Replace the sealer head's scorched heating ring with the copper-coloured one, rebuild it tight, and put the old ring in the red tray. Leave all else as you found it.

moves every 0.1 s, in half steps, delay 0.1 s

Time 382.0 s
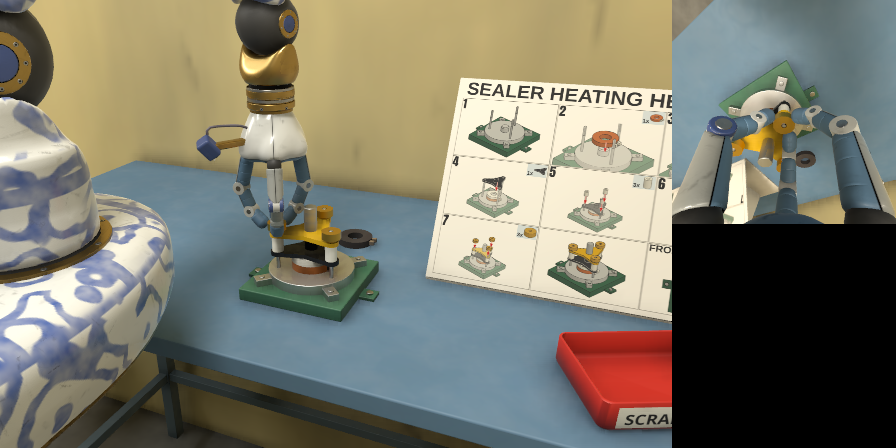C523 R480572430501600500488500599024t500479647i518508646m487515645e454438401

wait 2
R500480500
R502460501i499499499
R506444507m500499500
R514444517500498500500t500498500i502502501m495500501
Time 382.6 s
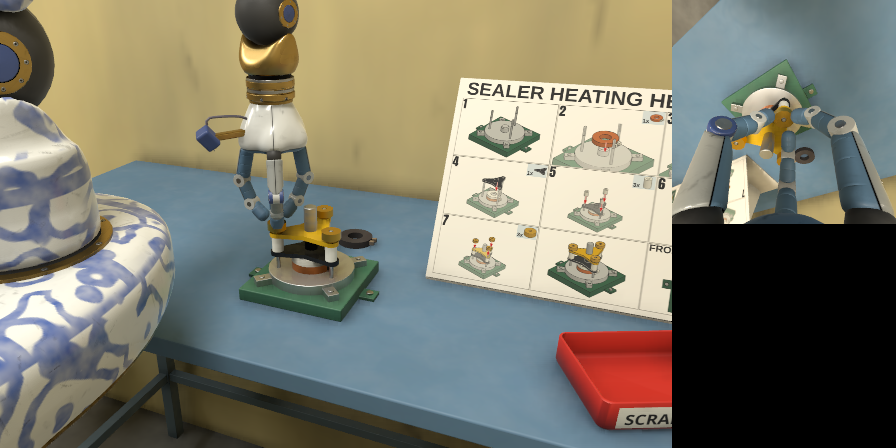C523 R480566430501600500488500599023t500479647i517507645m487514645e450435396

R528462539500492500500t500492500i508506501m489502501
R544486562499486502500t500487500i513510501m484504501
R558508579499482502500t500486500i514510501m484505501e543534555
R566522587500482500500t500490500m489504500
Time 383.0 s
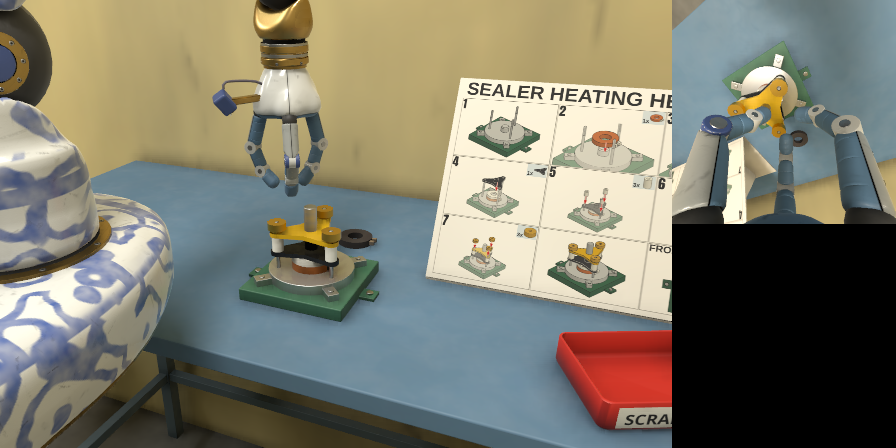C523 R487560440500600499481501598043t500469647i525514646m476516646e454438401

R567534590501482498500
R566546587501482498500
R560560580503482499500
R552570570503484499500
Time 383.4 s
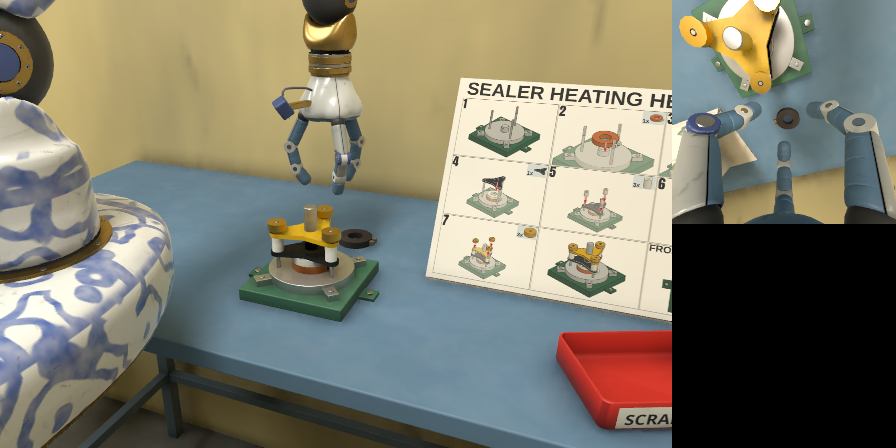C523 R501568459500600499468501595059t500462647i532519647m468519646e466451415

R536574547503490499500
R521572527503494497500
R508560510
R503544503501500498500
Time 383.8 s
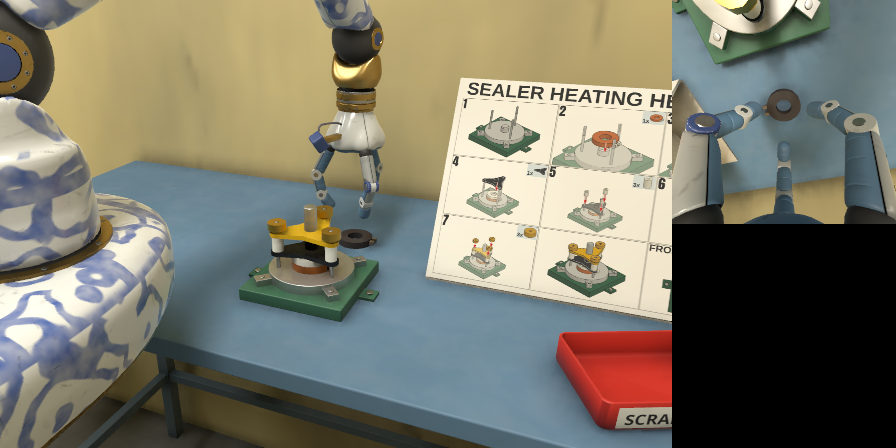C523 R507583468500600499462501592060t500462647i533519647m467519646e473464423

R500522500
R500508500
hold
hold
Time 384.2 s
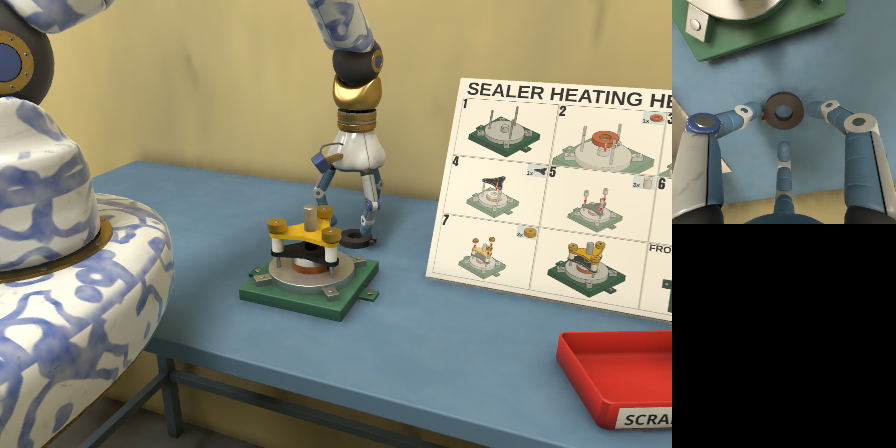C523 R507588468500600499462501592060t500462647i533519647m467519646e474466424

hold
R501510498
R501522498502500501500
R500528500
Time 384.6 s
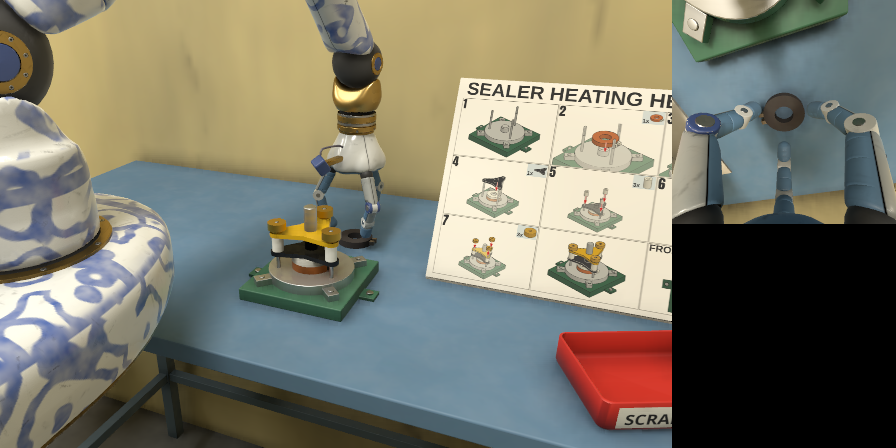C523 R508589468500600499462501592060t500462647i533519647m467519646e474466424

R500524500
R500514500
hold
hold
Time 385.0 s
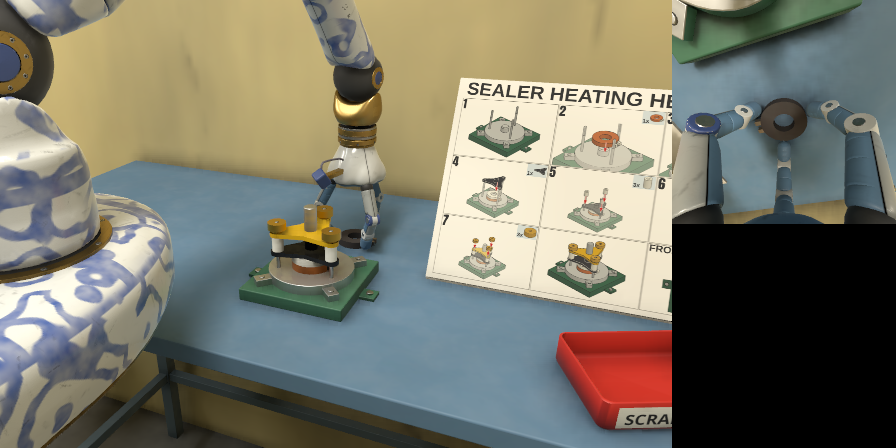C523 R508593468500600500462500592060t500462647i533519647m467519646e476469425

hold
R500500500
R500504500
R500506500
R500508500
R500500500
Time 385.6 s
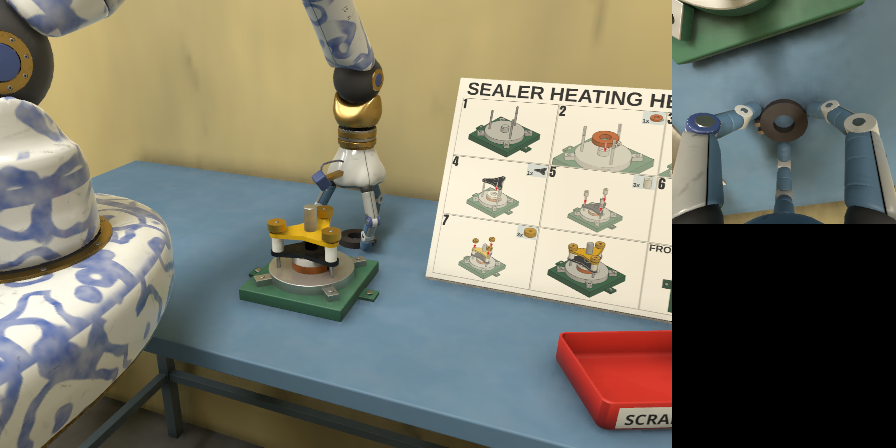C523 R508594468500600500462500592060t500462647i533519647m468519646e476470426

hold
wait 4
Rt500501500
Rt500505500i496497500m504498500
hold
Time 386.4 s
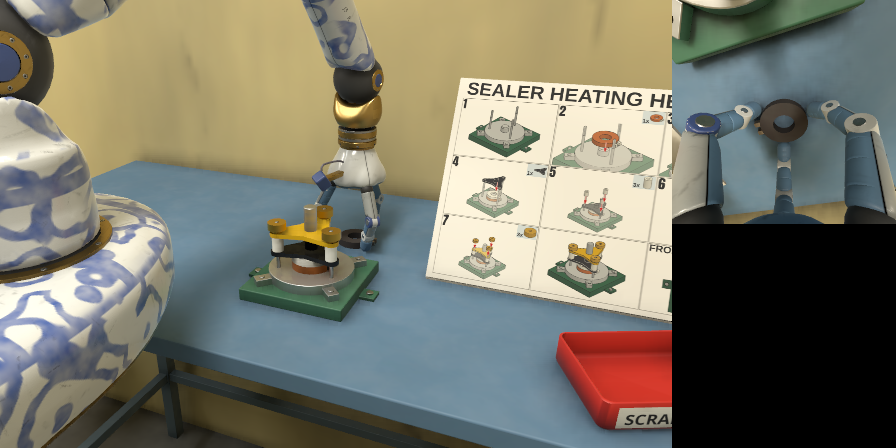C523 R508594468500600500462500592058t500464647i532519647m468519646e476470425

Rt500505500i496497500
Rt500499500i495498500m503498500
Ri495498500m503498501
Rt500501500i499500500m500500501
R501500498t500506499i495498499m504498499
Rt500510498i491495497m508495497
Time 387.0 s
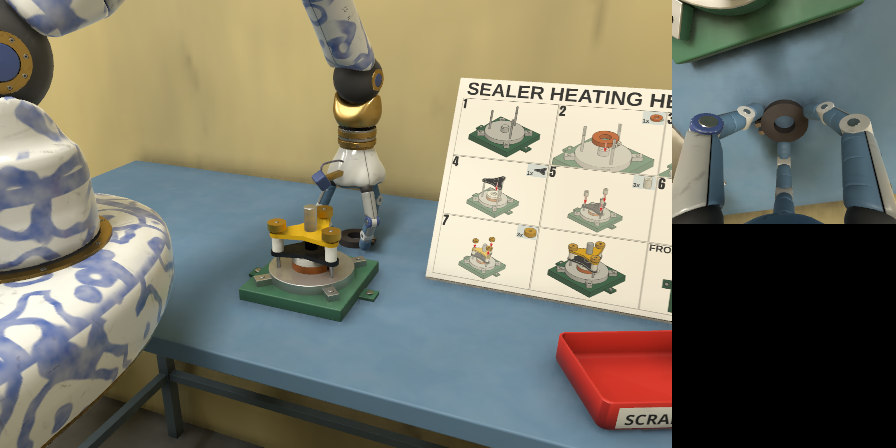C523 R508594468500600500462500592051t500466647i529517647m471517647e476470425

Rt500510497i488493496m511493496
Ri488493495m511493496
R500492500
R500480500m511494496
R500460500i489494496
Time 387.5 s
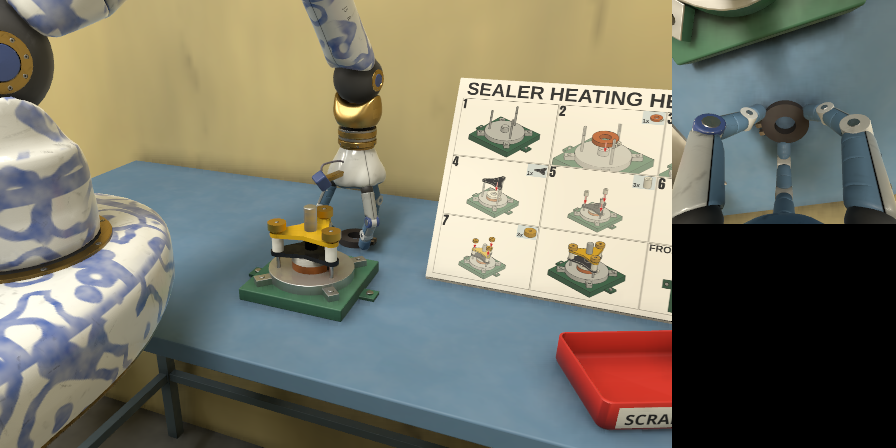C523 R508593468500600500462500592048t500468647i528516646m472516646e476468425

R498440499
R500436500
R500446500
R500466500
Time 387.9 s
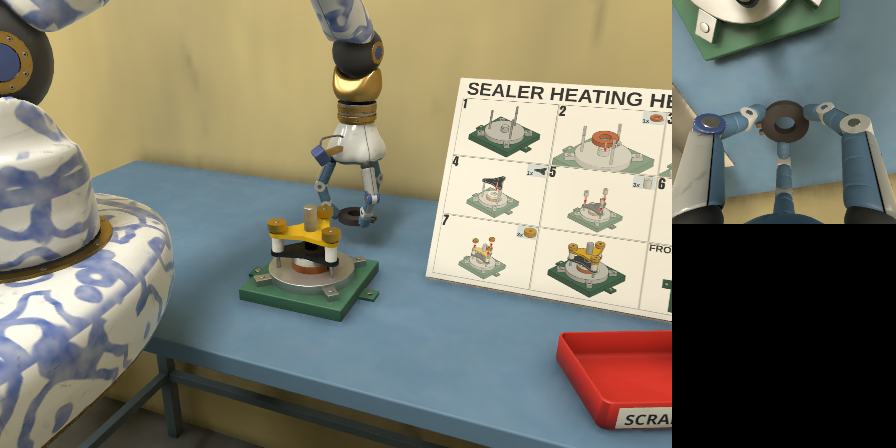C523 R508581468500600500462500592048t500468646i528516646m472516646e472461421

hold
hold
hold
hold
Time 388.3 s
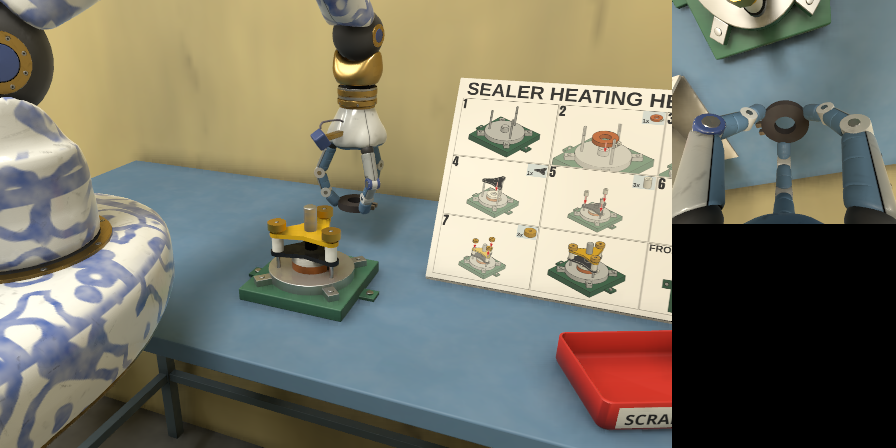C523 R507579468500600500462500592048t500468646i528516646m472516646e472460420

hold
hold
R499500502m512495496
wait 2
R502498496
R504494486501502498500
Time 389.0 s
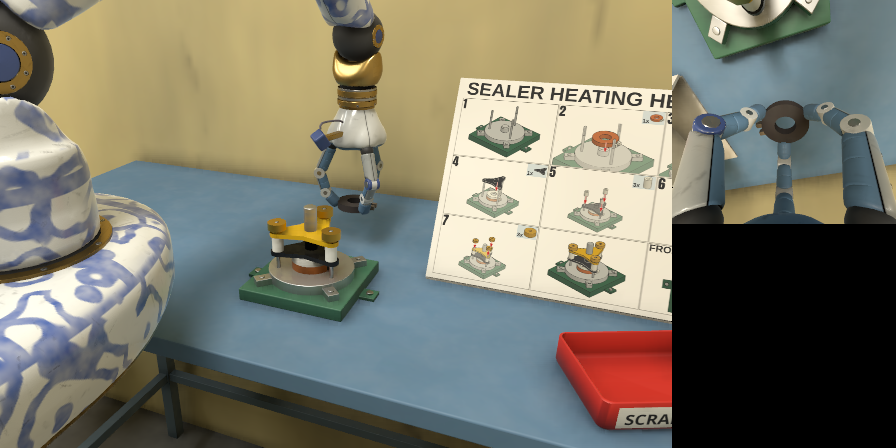C523 R507579468500600500462500592048t500468646i528516646m472517646e472460420

R509486471
R518474447498504499500
R527464422498506499500
R532462405500508500500
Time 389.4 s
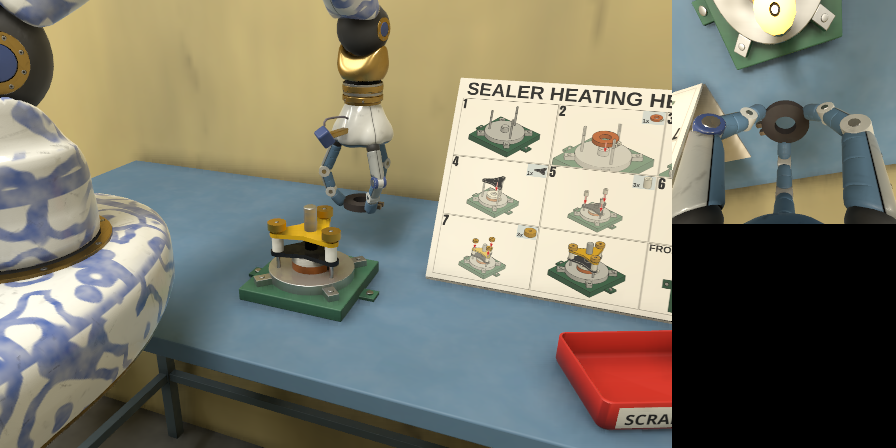C523 R511574457501600500465500594048t500468646i528516646m472517646e472455414

R537468396499510502500
R549482397499510502500
R561494400500510500500
R574504406500510500500
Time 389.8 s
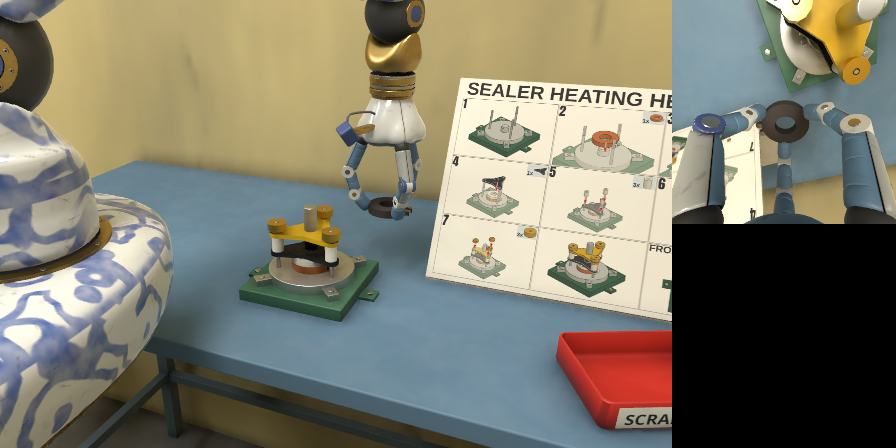C523 R520570438501600500471500596048t500468646i528516646m472517646e473450404

R580508411497512501500
R584510413497512501500
R582510417500510500500i488495496m512495496
R583510415501510498500
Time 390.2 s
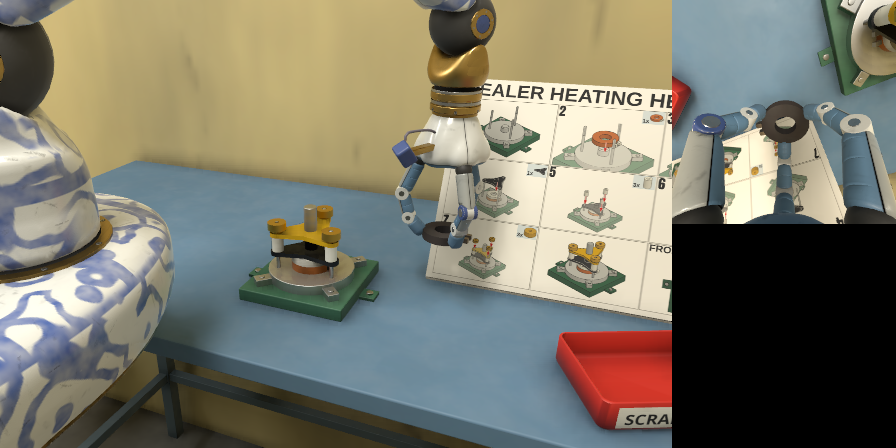C523 R540572417500600500479500598048t500468646i528516646m472517646e484455393

R583510415501510498500
R584510413499510497500
R584510413498510499500
R581510414500510500500
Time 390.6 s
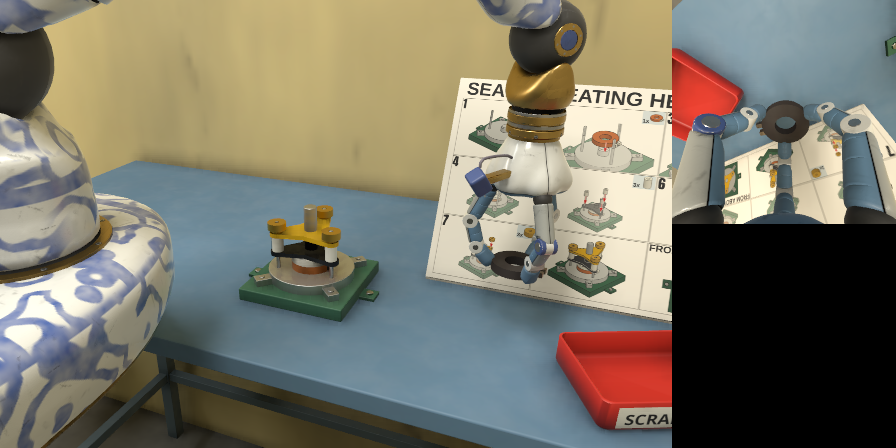C523 R558574399500600500487500599048t500468646i528517646m472517646e494463384

R581512414501510498500
R579510418499510497500
R572508429499508497500
R554506445501506498500
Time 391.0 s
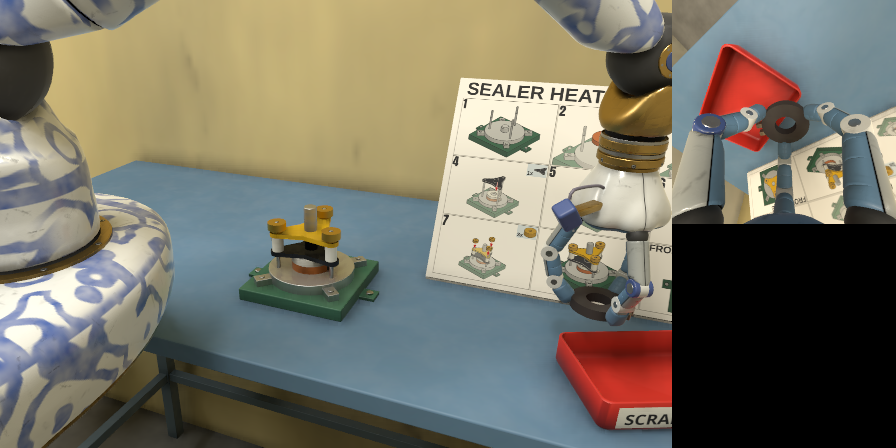C523 R574576382500600500493500600048t500468646i528517646m472517646e502476376

R535506463501506498500
R516502483
hold
hold
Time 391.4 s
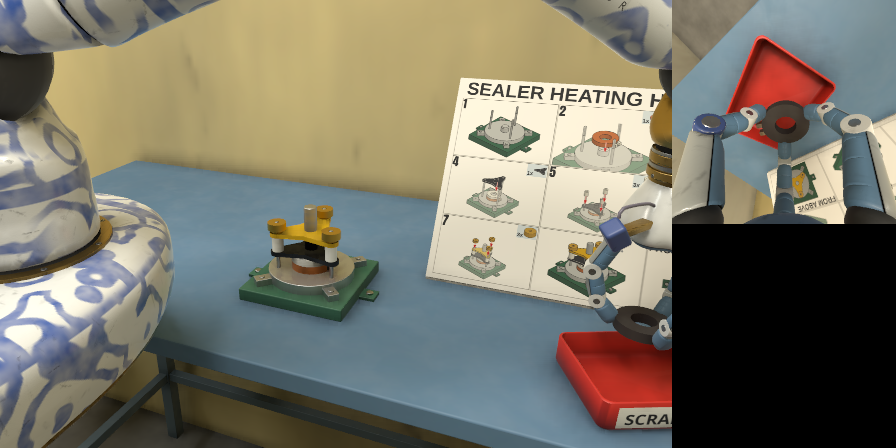C523 R579577377500600500496500600048t500468646i528517646m472517646e505481373

hold
hold
R500516500i488496497
R500534500
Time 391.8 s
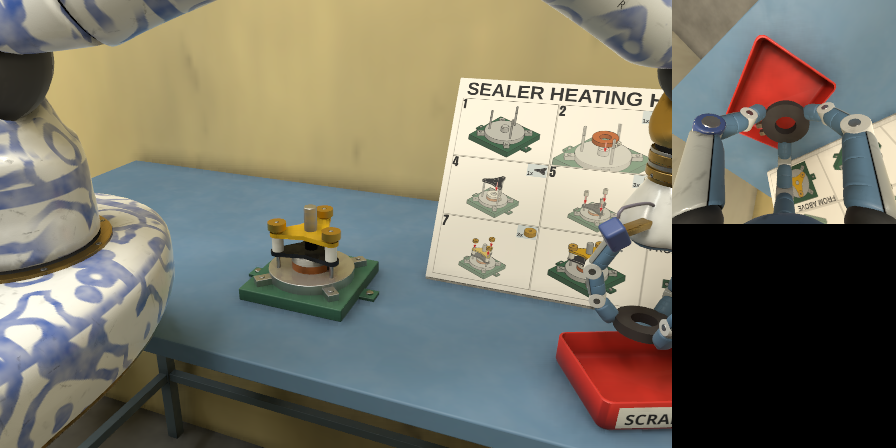C523 R579578377501600500496500600048t500468646i528517646m472517646e505482373

R500548500
R498550499
R498546499
R500538500
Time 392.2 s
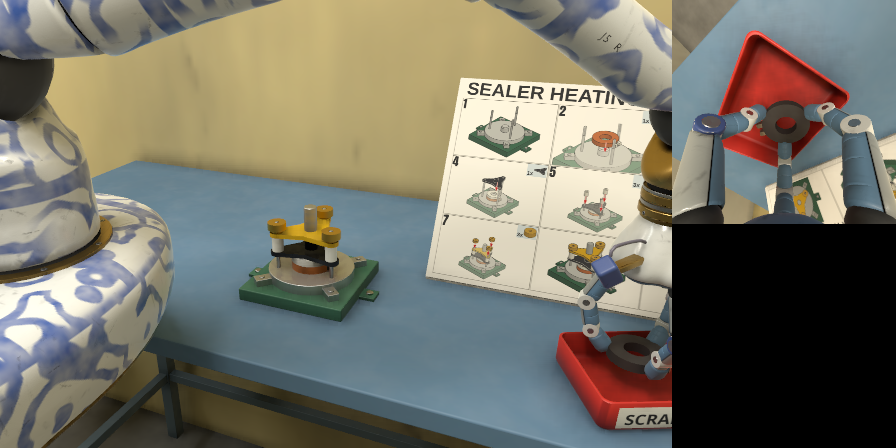C523 R579589377500600500496500600049t500469646i528517647m472517646e507488373

R500522500
hold
hold
hold
Ri487494496m512496496
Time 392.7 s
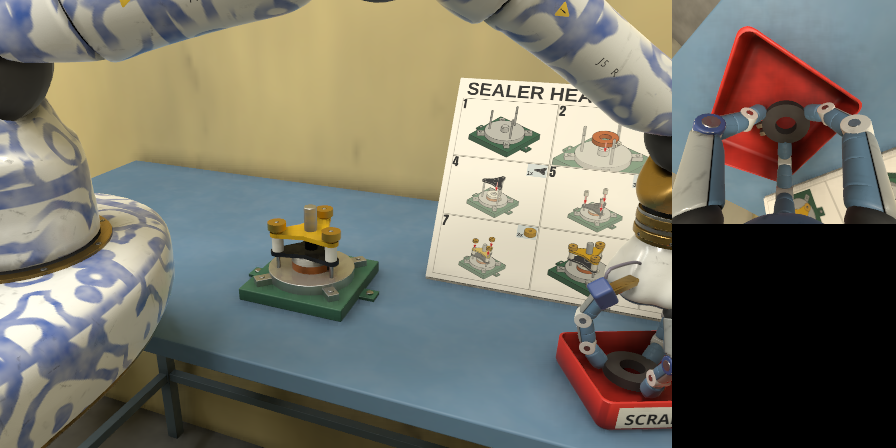C523 R579592377501600500496500600049t500469646i528517647m472517646e508490373

hold
R500502500
R500508500
R500510500
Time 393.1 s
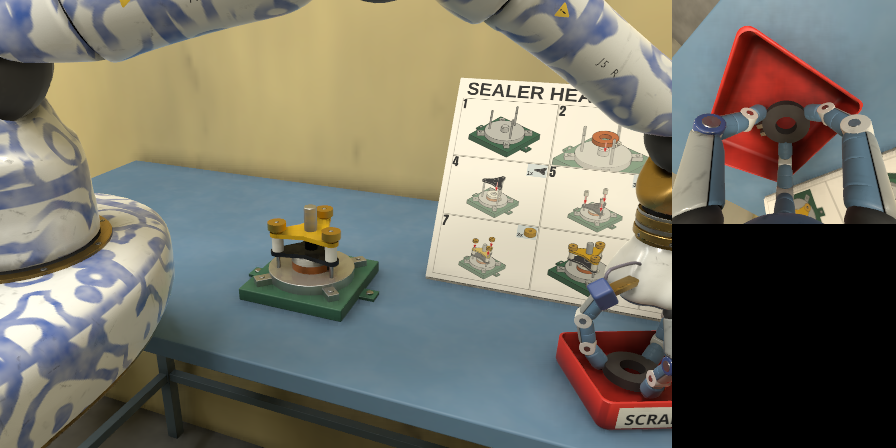C523 R579593377501600500496500600049t500469646i528517647m472518646e508490373

R500510500
R500498500i488495497
hold
hold
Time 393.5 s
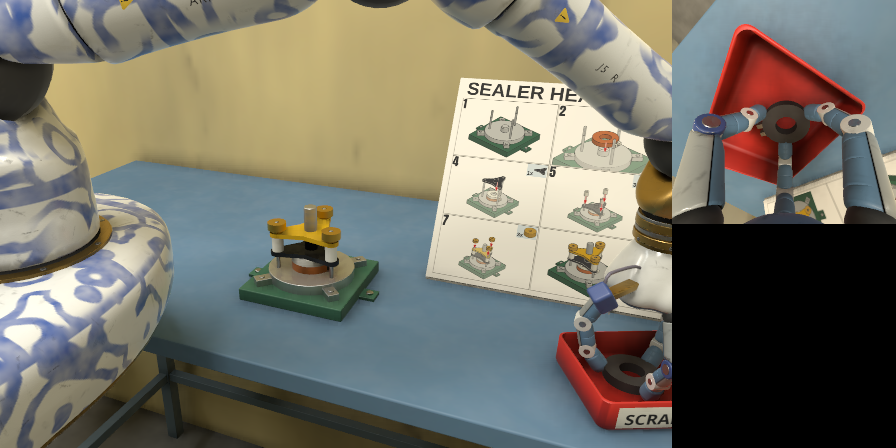C523 R579593377500600500496500600049t500469646i528517647m473518646e508491373

Ri486495496m512494496
hold
hold
R500500500t500506498i490496497m509496497
Rt500502499i496498499m504499499
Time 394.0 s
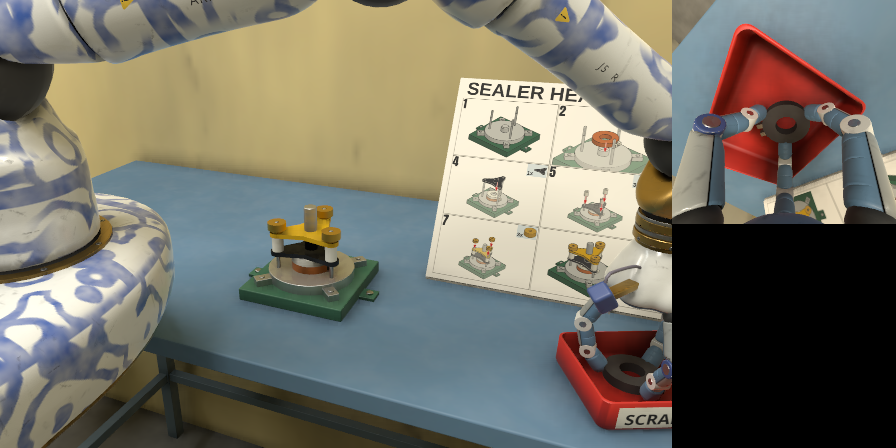C523 R579593377501600500496500600049t500469646i528518647m472518646e508491373

Rt500499500i501500500m500501500
Rt500499500i501501500m499501500
Rt500498500i502501500m499501500
Rt500498500i502501500m498501500
Rt500498500i502501500
Ri502501500
Ri502501500m501500500
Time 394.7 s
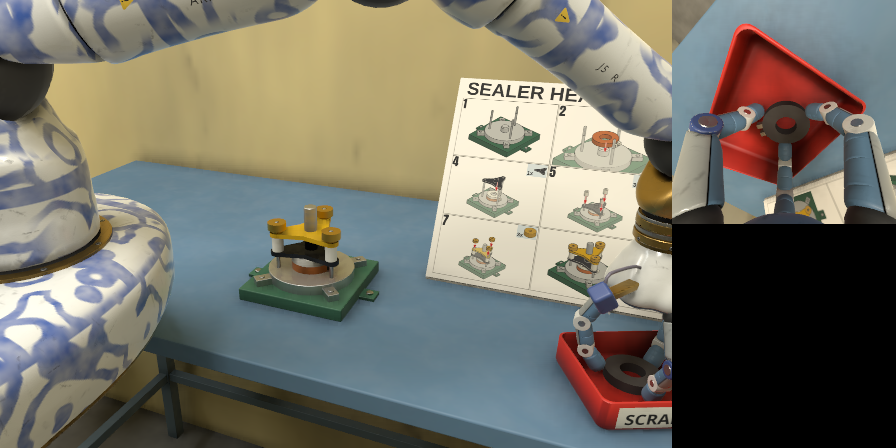C523 R579593377501600500496500600056t500465646i532519647m470520647e508491373

Ri502501500m501500500
hold
Ri501501500
hold
R500498500
R500482500
R497460501t500499500i500499500m500499500
R494440504i499499500m499499500
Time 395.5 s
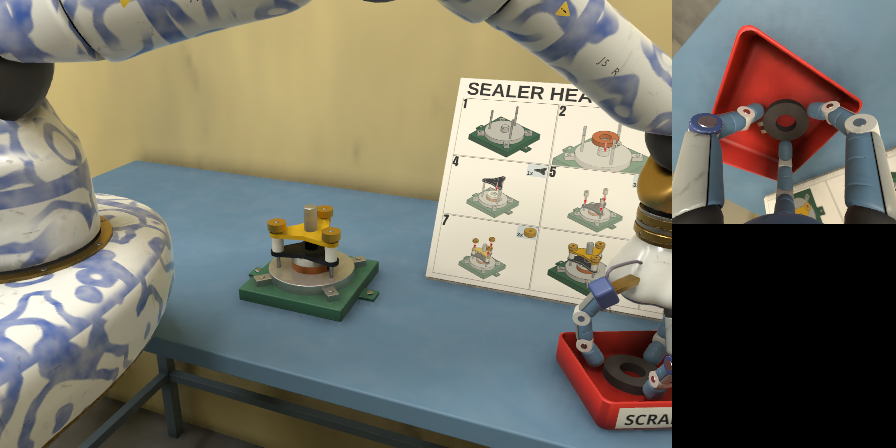C523 R579589377501600500496500600056t500465646i532520647m470520646e507488373

R488432508t500496500i501500500m497500500
R469426519t500491500i506503500m492503500
R447426533499498502500t500486500i511505500m488506500
R428426546t500486500i513506500m487507500
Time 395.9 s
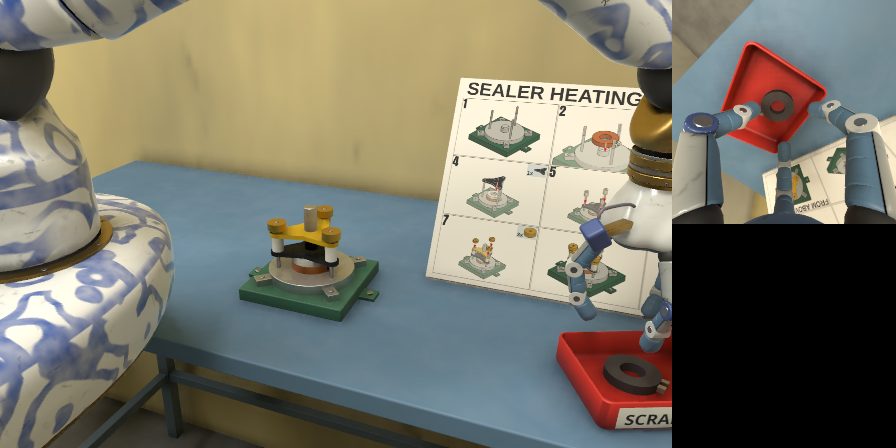C523 R574576379501600500496500600065t500459646i535521647m465520647e503478374

R416430554i509505500
R411432556
R408430557
R411432556
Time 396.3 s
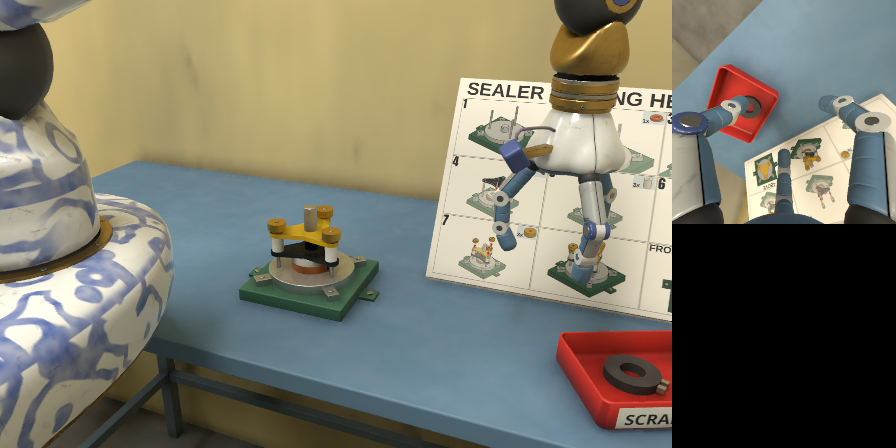C523 R554559392502600500495500600089t500448646i545526647m455526647e486453380

R418438550
R438452540
R459468527
R478484514
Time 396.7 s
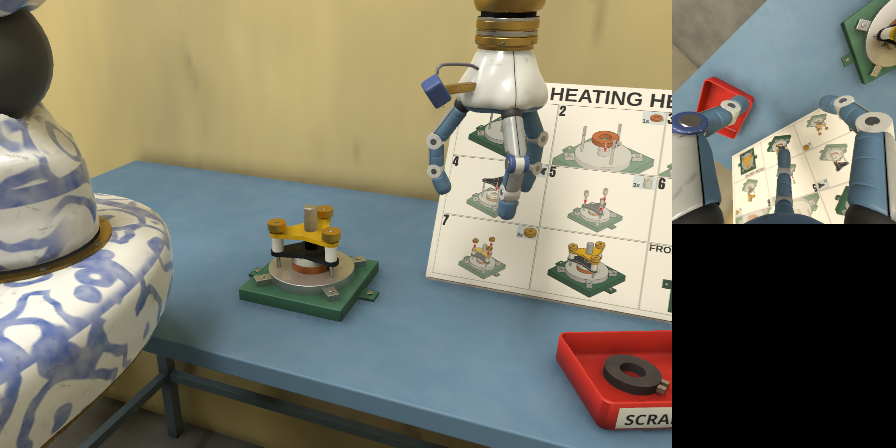C523 R540549400501600500495500600089t500447646i546526647m455526647e473443382

hold
R499500502
hold
hold
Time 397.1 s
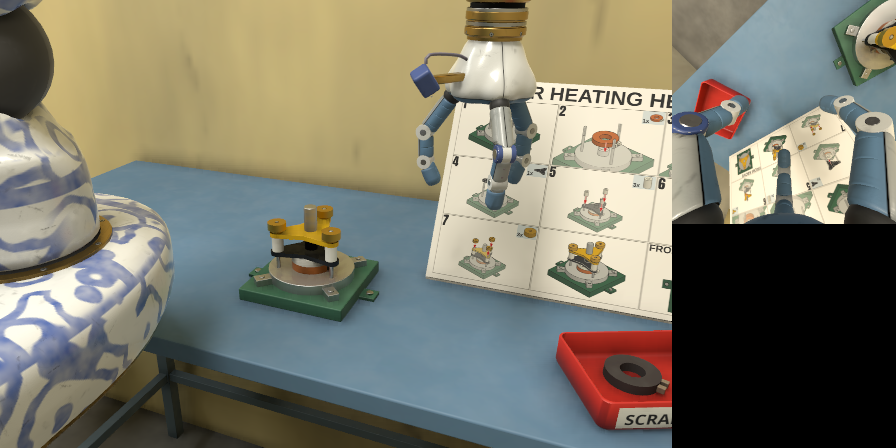C523 R539548401500600500495500600089t500447646i546526647m455526647e473442382

hold
hold
hold
hold
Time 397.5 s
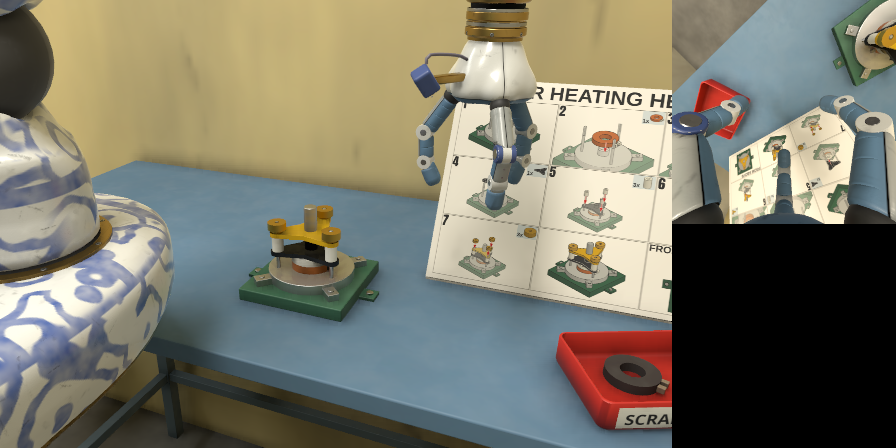C523 R539548401500600500495500600089t500447646i546526647m455526647e473442382

hold
hold
hold
hold
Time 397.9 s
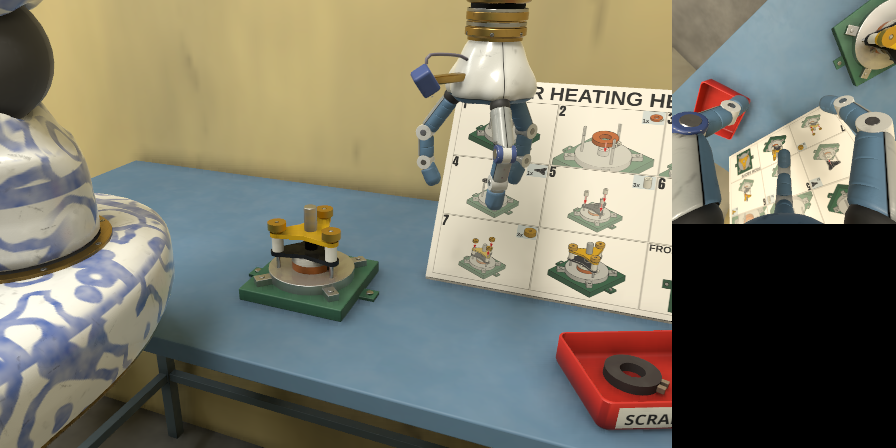C523 R539548401500600500495500600089t500447646i546526647m455526647e473442382

done
